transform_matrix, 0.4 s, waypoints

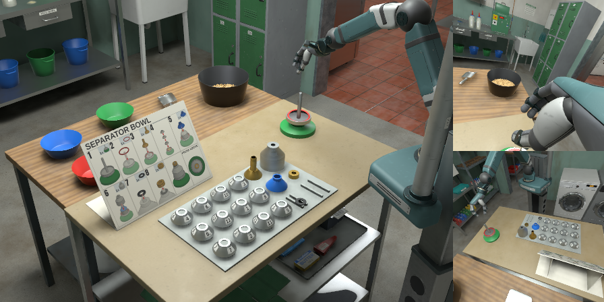R 722 101 295, 24 36 -90, 93 -35 10, 32, tips 15 23 124, 23 70 126, 7 71 125. Base. Camera -883 1121 1158, 76 -34 -55, -41 -91 0
matrix: 0.279 0.930 0.238 0.722 0.863 -0.352 0.363 0.101 0.422 0.104 -0.901 0.295; gripper: 0.032; thumb: 0.015 0.023 0.124; index: 0.023 0.070 0.126; middle: 0.007 0.071 0.125
base: 0.000 0.000 0.000

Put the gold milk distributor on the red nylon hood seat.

matrix: -0.035 0.996 0.084 0.643 0.966 0.012 0.257 0.212 0.255 0.090 -0.963 0.226
